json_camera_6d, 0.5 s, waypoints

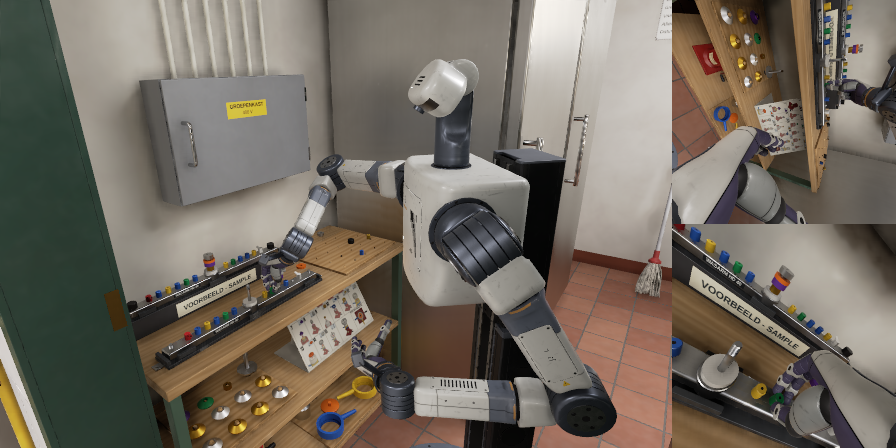R -198 200 1267, -4 91 42, -69 -33 65, 5, tips 17 37 123, 24 60 126, 6 54 124, -10 43 56, -22 42 51. L 89 276 1014, 22 -57 79, 63 -53 -56, 96, tips 15 12 123, 21 -106 124, 4 -106 125, -13 -107 122, -28 -104 102. Base. Camera 662, -4 -94 -34
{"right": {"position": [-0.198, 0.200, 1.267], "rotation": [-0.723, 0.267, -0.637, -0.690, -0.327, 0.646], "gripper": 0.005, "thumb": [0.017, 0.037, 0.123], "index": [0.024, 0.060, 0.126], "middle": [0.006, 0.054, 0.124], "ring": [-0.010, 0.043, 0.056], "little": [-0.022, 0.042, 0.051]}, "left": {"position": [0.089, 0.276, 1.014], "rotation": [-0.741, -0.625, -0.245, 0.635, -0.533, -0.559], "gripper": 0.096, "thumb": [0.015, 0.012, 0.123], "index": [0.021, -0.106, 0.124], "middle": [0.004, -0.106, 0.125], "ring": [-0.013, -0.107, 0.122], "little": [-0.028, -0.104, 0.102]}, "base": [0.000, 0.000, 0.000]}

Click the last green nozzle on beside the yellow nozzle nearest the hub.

{"right": {"position": [-0.198, 0.190, 1.263], "rotation": [-0.723, 0.266, -0.637, -0.690, -0.330, 0.645], "gripper": 0.025, "thumb": [0.016, 0.025, 0.124], "index": [0.025, 0.071, 0.125], "middle": [0.006, 0.069, 0.124], "ring": [-0.010, 0.042, 0.058], "little": [-0.021, 0.042, 0.051]}, "left": {"position": [0.089, 0.275, 1.014], "rotation": [-0.741, -0.625, -0.245, 0.635, -0.533, -0.559], "gripper": 0.096, "thumb": [0.015, 0.012, 0.123], "index": [0.021, -0.106, 0.124], "middle": [0.004, -0.106, 0.125], "ring": [-0.013, -0.107, 0.122], "little": [-0.028, -0.104, 0.102]}, "base": [0.000, 0.000, 0.000]}
